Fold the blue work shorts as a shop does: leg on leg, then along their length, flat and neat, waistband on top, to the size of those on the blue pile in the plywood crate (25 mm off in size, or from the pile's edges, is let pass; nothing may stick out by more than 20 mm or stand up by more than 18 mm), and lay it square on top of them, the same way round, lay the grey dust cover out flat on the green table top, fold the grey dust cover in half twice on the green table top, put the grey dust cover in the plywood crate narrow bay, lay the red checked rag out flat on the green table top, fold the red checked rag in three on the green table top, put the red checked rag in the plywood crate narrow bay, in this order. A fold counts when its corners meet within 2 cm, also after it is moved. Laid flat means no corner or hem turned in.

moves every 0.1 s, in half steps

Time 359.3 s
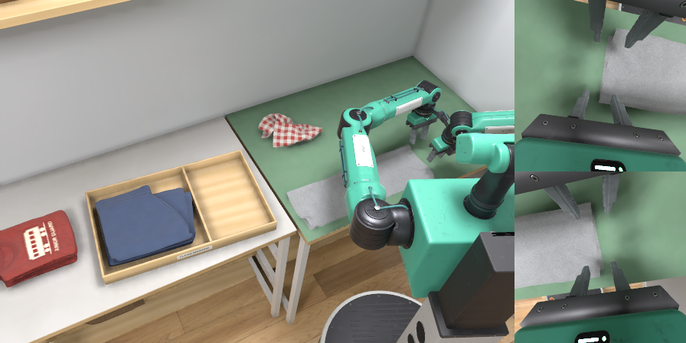C549 R677827548493598516590500543040e765743510 L666827572507598484410500456041e586766527

R495528487 L497516497
R492534486 L497522497
R493538488 L497526497
R495540489 L498526496
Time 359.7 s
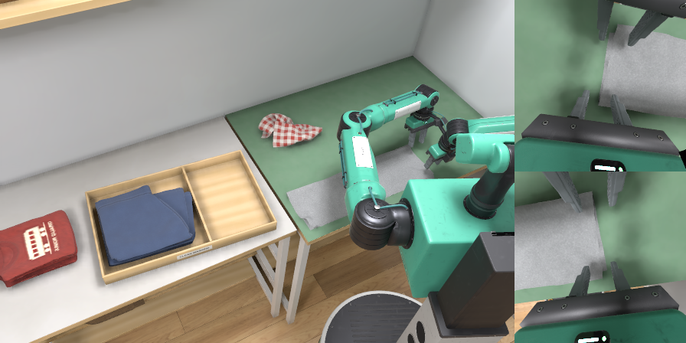C549 R676836545493598516590500543040e763747512 L666833572507598484410500456041e587768527

R497538493 L498528496
R498532496 L499524498
R499524498 L497518499
R497516499 L497512499
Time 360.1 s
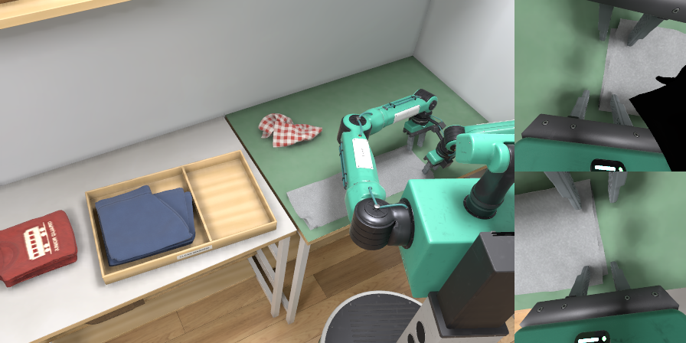C549 R676842545493598516590500543040e763751513 L666838572507598484410500457041e587771526

R497508499
L498500496
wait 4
L497498499
hold
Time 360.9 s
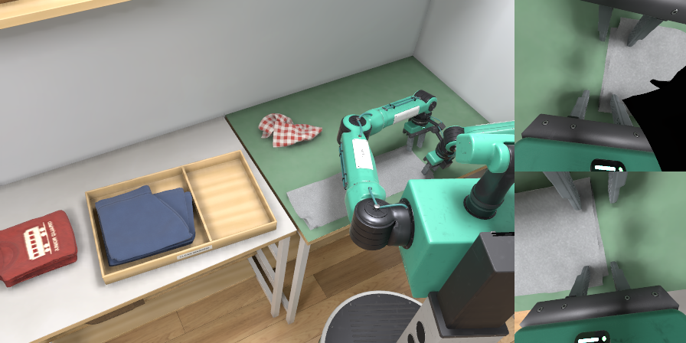C549 R676843545493598516590500543040e762752513 L666838572507598484410500456041e587772526

hold
hold
R499502498
R499504498
R499504498500500500500
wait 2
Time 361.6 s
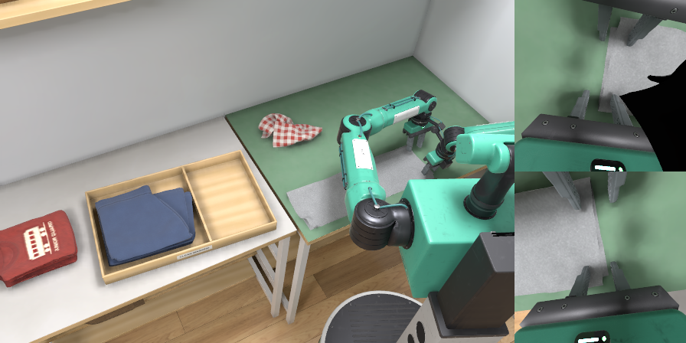C549 R676843545492598516590500543040e763752513 L666838572507598484410500456041e587772526

R498502501
R499502503
R498502505
R499502509
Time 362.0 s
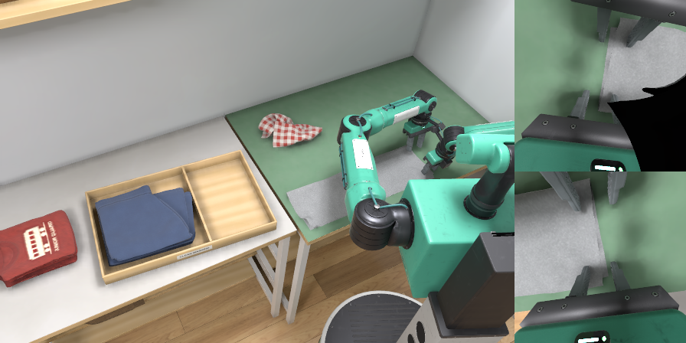C549 R676843545492599515590501543040e762752513 L666838572507598484410500456041e587772526

R500502511
R500500511e495494504
R500500511
R500502511
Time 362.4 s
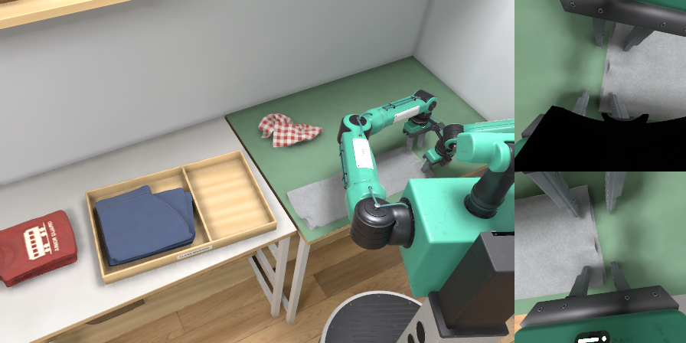C549 R676843548492599515590500543040e762751514 L666838572507598484410500456041e587772526

R499500509
R499500509
R500502506
R500500504
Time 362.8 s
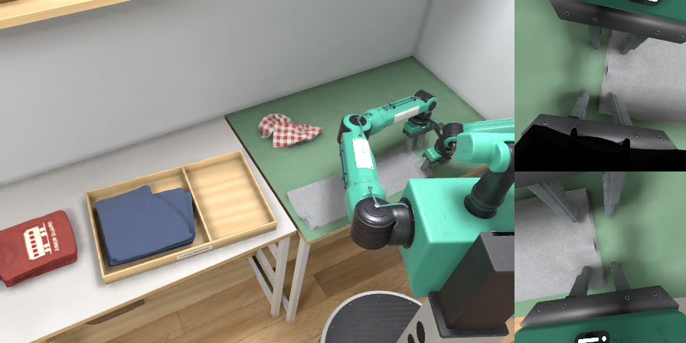C549 R676843549492599515590500544040e761751514 L666838572507598484410500456041e587772526

hold
hold
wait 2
L498504496
L500508494
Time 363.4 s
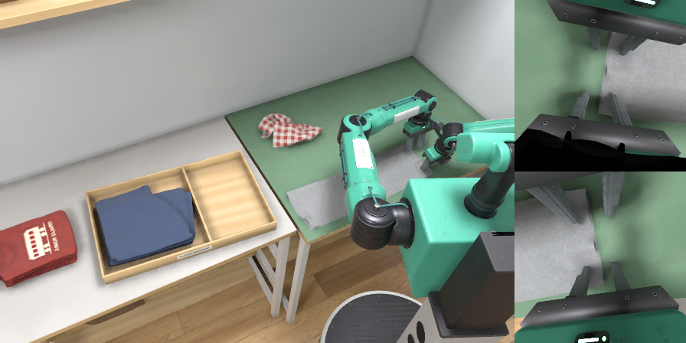C549 R676843550492599515590500543040e761751514 L666839572507598484410500456041e587772526

L500512494
L500510494
L500512494
L500510494
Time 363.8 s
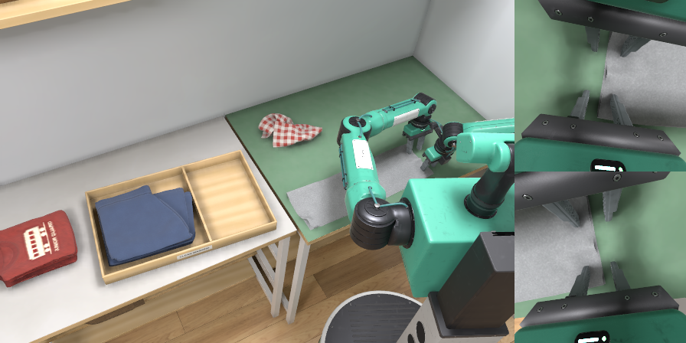C549 R676843550492599515590500543040e761751514 L666841571507598484410500456041e587773526

L498506496
hold
L496500502
L495500504
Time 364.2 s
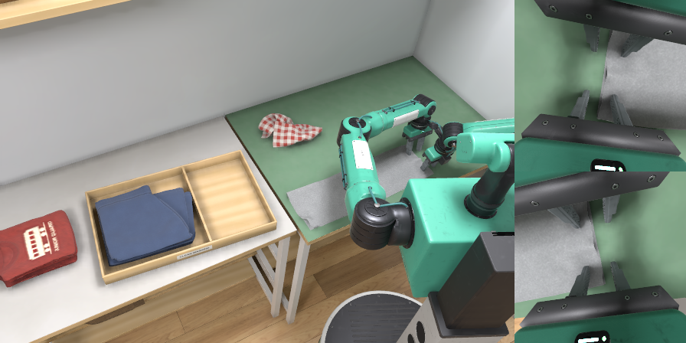C549 R676843550492598515590500543040e761751514 L666842571507598484410500456041e587774526

L496500506
L496500506
L495500504
L495500504
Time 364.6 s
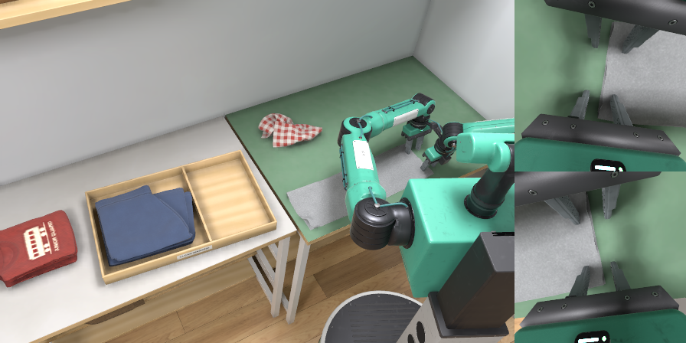C549 R676843550492598515590500543040e761751514 L665842573507598484410500456041e588774526

hold
hold
hold
R499502498 L497502499
R499504498500500500494 L497502499502500499493
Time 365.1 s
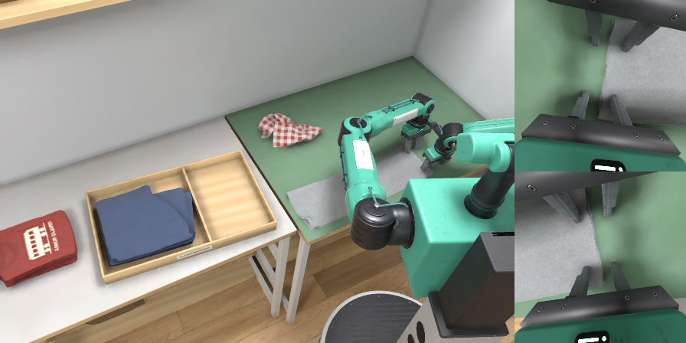C549 R676843550492598516590500543038e761751514 L665842573507598484410500456041e588774526

R497504499 L495502498
R497504497502500499494 L492502497500500500491
R494504496 L492502497
R494504496499500498495 L492502497500500500494
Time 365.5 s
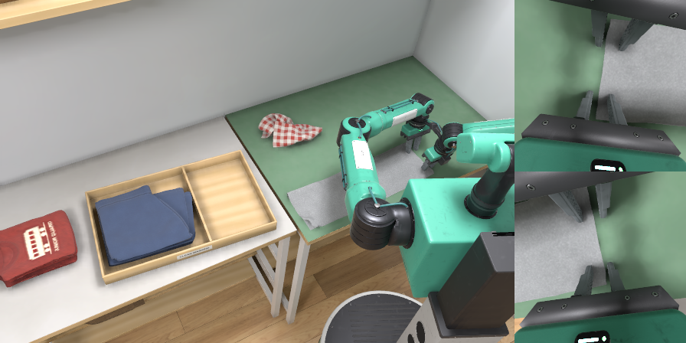C549 R676843549492598516590500544023e761751514 L664842573507599484410499456023e587774526

R491504495 L491502495
R491504495500500500494 L491502495499500498495
R491504493 L490502496
R491504495500500500494 L491502495500500500494
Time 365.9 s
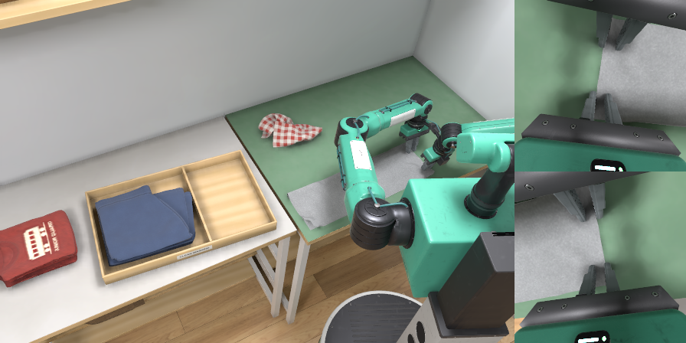C549 R675843549492598516590500543017e760752515 L663842572508598484410500456017e585774526

R491504493 L491502495
R491504493500500500496 L491502495500500500497
R491504493 L489502494
R491504495 L491502495500500500495
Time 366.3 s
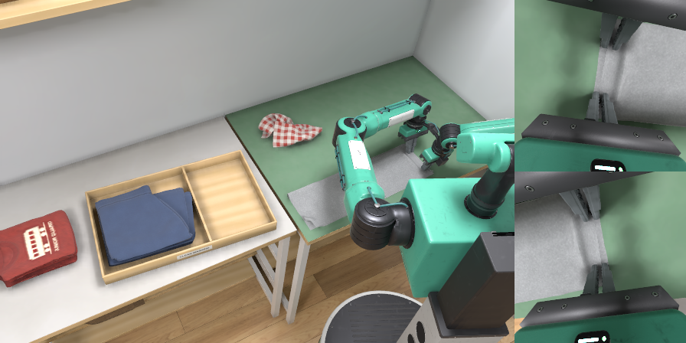C549 R673843548492598516590500543007e759752515 L662842571508598484410500456002e583774526

R491504493 L491502495
R491504495500500500495 L491502495
hold
hold
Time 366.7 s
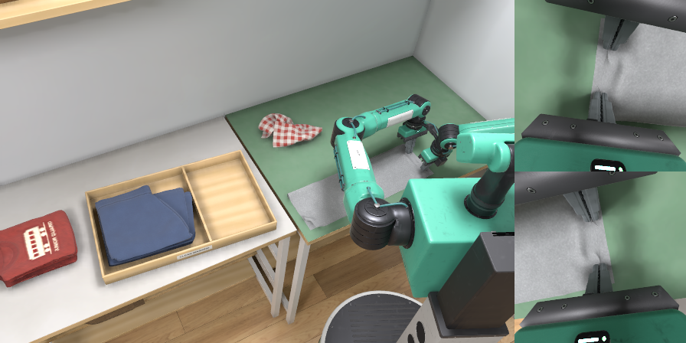C549 R672843548492598516590500543002e758752516 L661842571508598484410500456002e582774526

hold
R498502496 L497500499
R498500496500500500511 L498498501500500500512
R504498498498500501500 L503498503499500503500
R509498501497500503515 L508498503499500503517
R512498504 L512496502500500504500
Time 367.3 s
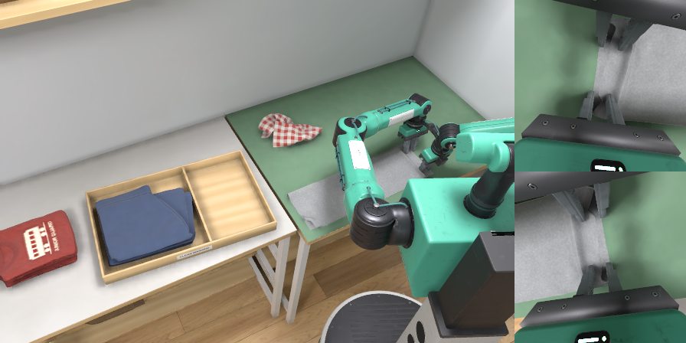C549 R673843548491598515590502543025e760752515 L662842572506598483410499456024e584774526

R510498502498500505509 L512496502498500505510
R510496502 L510496502
R510498502499500503500 L508500503499500503500
R505504502499500503500 L503504501
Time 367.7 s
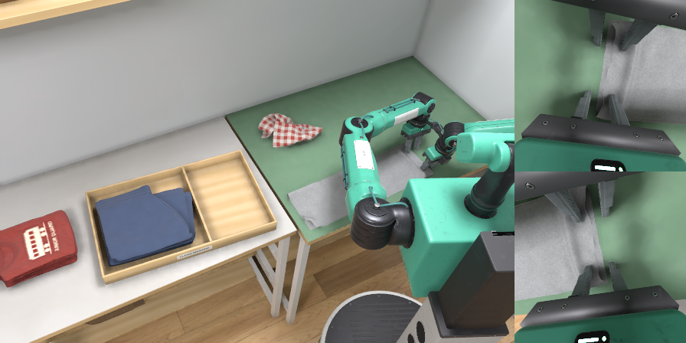C549 R676843549488598514590505543034e763752513 L664842573504598482410495456034e590774526

R500508500 L499508498
R497506499 L499506498
hold
R499508498
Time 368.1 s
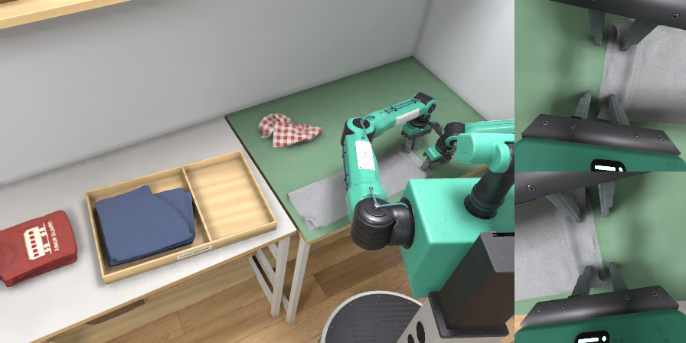C549 R676843549488598514590505543034e763753513 L664842573503598483410495456034e591774526

hold
R497508499500500500496 L499506498498500501496
R497508497 L497506497
R494506496498500501493 L494506496500500500492
R491506495
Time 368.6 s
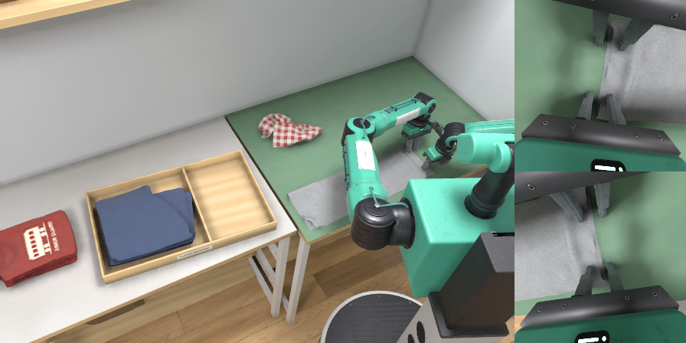C549 R676843550488598514590505543027e763753513 L664842573503598482410495456025e590774526

R491506495500498500495 L494506496500500500497e501496502
R494506496 Le505496502
R499506498500500500497 L499506498500500500496
hold
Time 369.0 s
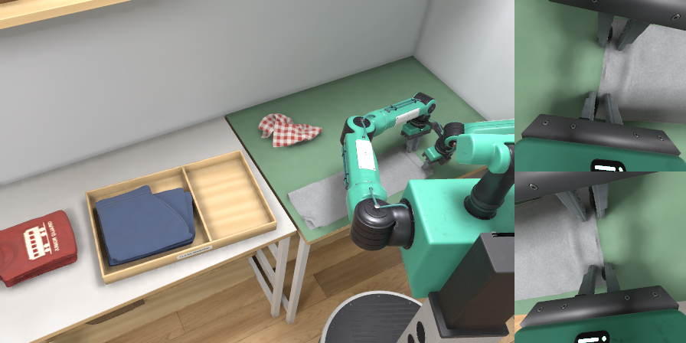C549 R675843549488598514590505544019e762753513 L664842573503598482410495456018e590773526

R498506496500500500495 L497506499500500500495
R497506497 L497506497
R494508496500500500495 L494506496499500498496
R493508494
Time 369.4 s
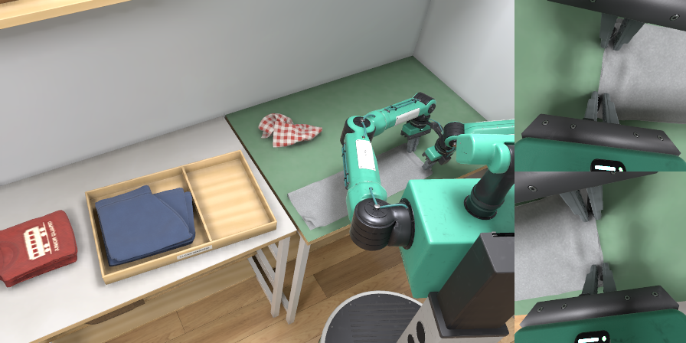C549 R675843549488598514590505543010e762753513 L664842573503598482410494456010e590773526

R491508493498500501497 L491506495500500500497
R490508491 L491506495
R490508491 L491506495500500500495
R490508491 L491506495
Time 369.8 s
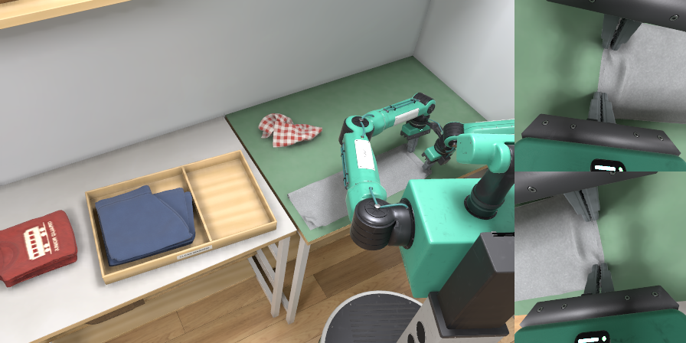C549 R675843549488598514590505543005e762753514 L663842572503598482410495457001e589773526

R488508492 L490506496
L491506495
R492508492
hold
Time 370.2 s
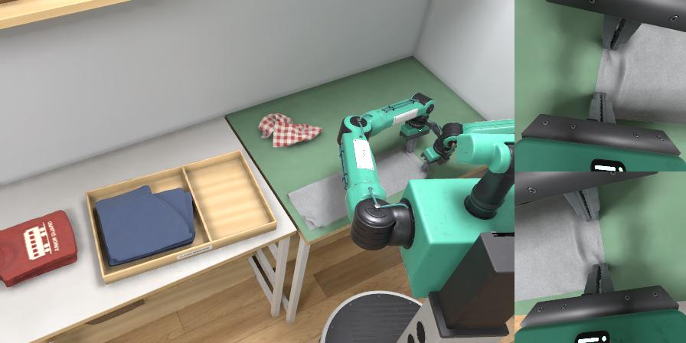C549 R674843549488598514590505543005e761753514 L662842572503598482410495456001e587773526

hold
R493498494499500498500 L494498496500500500500
R492486492e489488505 L492488497501500497500
R489468494501500497495 L490472496
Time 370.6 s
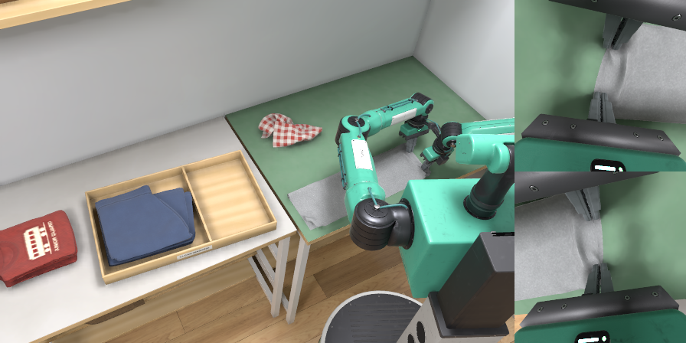C549 R673842548489598514590504543004e760752514 L661841572504598483410496456001e586773526

R489450494501500497500 L488456492502500495500
R484444492501500497500 L485448489
R479450487501500497500 L479452487501500497500e470474501
R475456487503500497500 L476456488501500497500
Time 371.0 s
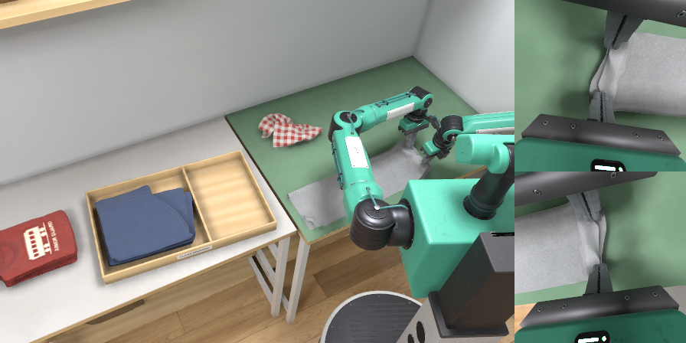C549 R670831547491598515590502543002e759746515 L658831570506599484410498456001e579768527

R475462487 L476462488
R478474489501500497500 L478472489
R484480492 L484476492499500498500
R491488493 L491486493
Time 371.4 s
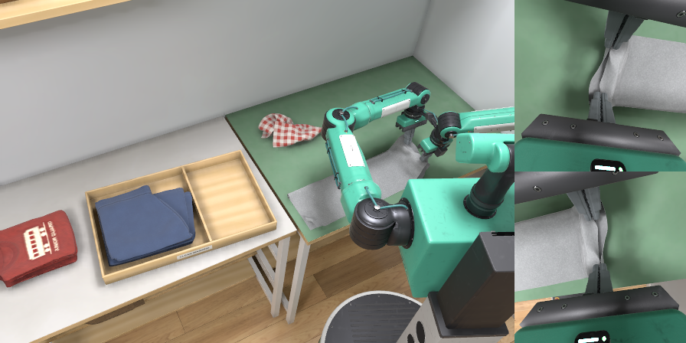C549 R666826545492598516590500543002e756742516 L655826568507598484410500456001e573765527

hold
hold
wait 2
R499500498
L499500498
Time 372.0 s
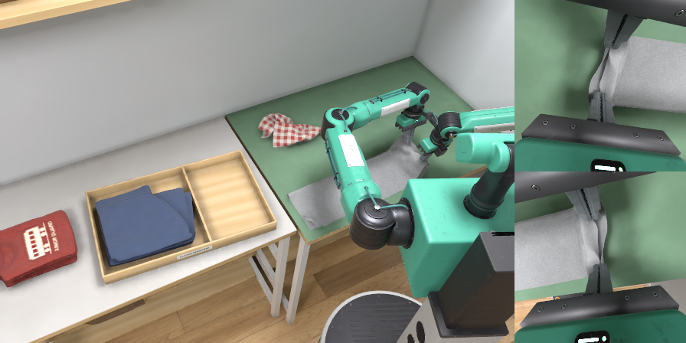C549 R666826545492598516590500543002e756742516 L654826568507598484410500456001e572765527

hold
L499500498
L499500498502500499500
hold
hold
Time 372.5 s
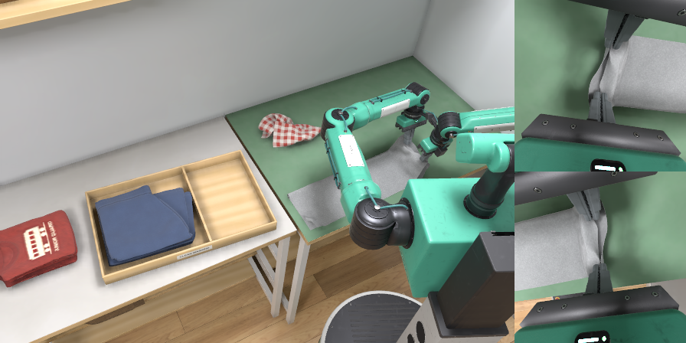C549 R666826545492598516590500543002e756742516 L655826568508598484410500456001e572765527

R491488495 L491488495
R484476492 L483476490
R472460485 L470460486
R464450480 L462450481
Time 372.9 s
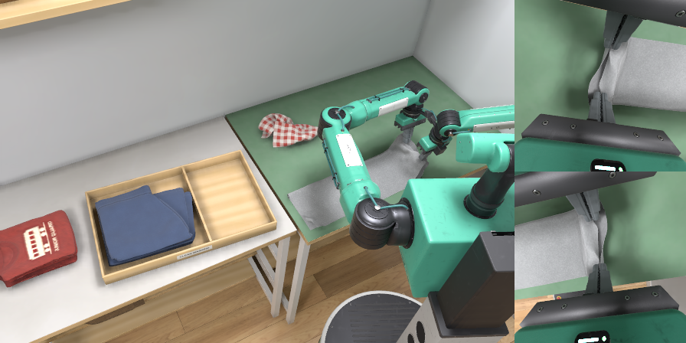C549 R663822543492598516590500543002e754740517 L652822567508599485410500456001e568763526

R459444478 L459444480e459468495
R459446478 L459444480
R459444478 L459444480
R461444479 L459444480
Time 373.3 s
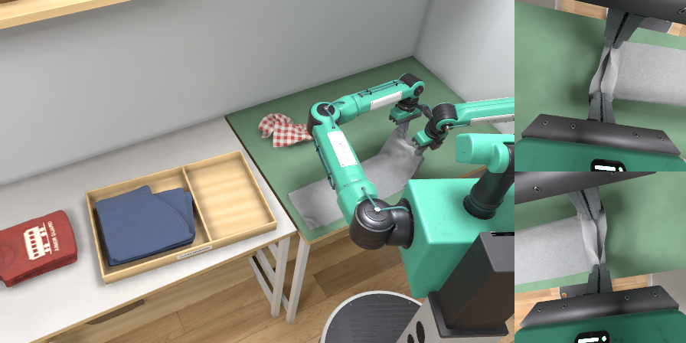C549 R655810539492598516590500543002e748734518 L643811563508599485410500456001e559757525

R461444479e467468505 L461444479
R461448479e467464503 L461446479
R464452480e471472503 L465452482
R469456483e473480503 L468456485
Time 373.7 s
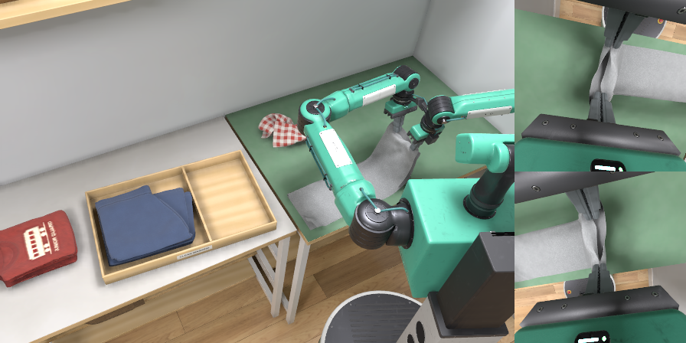C549 R647800536492598516590500543002e741727519 L635800559508598485410501456001e550752522

R478466488e479486502 L478468488
R485478491 L485476491
R493488494 L491486495
R498494496
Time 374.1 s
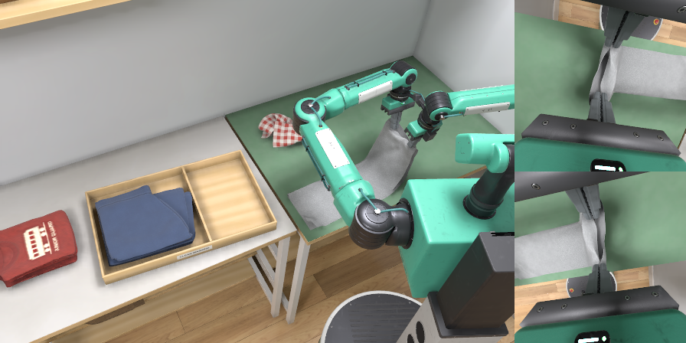C549 R643795534492598516590500543002e738724519 L632795557508598484410500456001e547749521

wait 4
L501498497
hold
L502498499
hold
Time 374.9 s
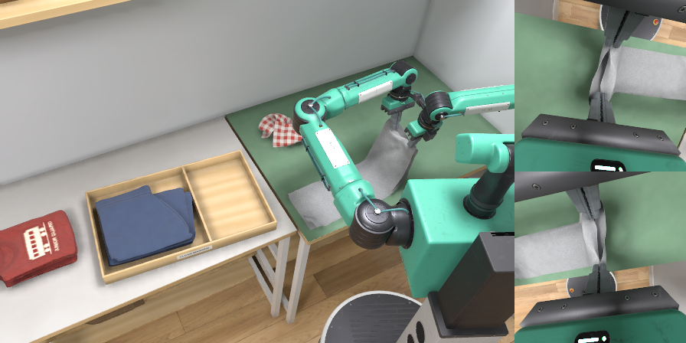C549 R643794534492598516590500543002e738724519 L632795557508598484410500456001e547749521

hold
hold
R501498497 B499503500
B495510500
B490522500
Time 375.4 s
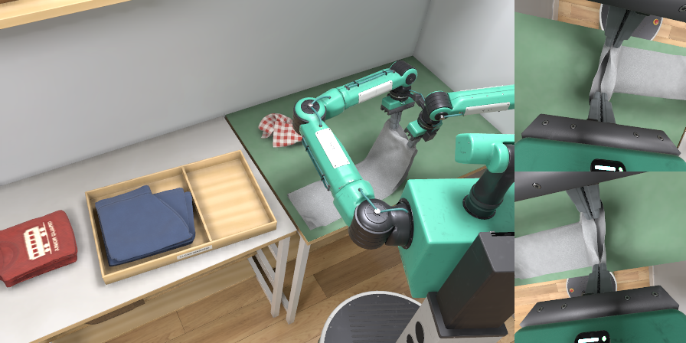C549 R642795533492598516590500543002e737724518 L631795557508598484410500456001e546749520

B485534499
B480544499
B476551500
B474557500
